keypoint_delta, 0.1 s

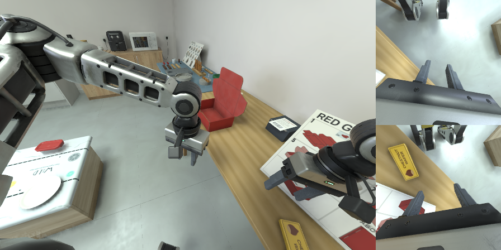R 257 348 143, -24 97 5, -94 -24 23, 75. L -4 338 237, 0 100 0, -88 0 48, 38. Base. Camera 1260, 0 64 76, 100 0 0

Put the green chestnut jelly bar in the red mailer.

R517501487508498497508504505 L500500500 B500500500
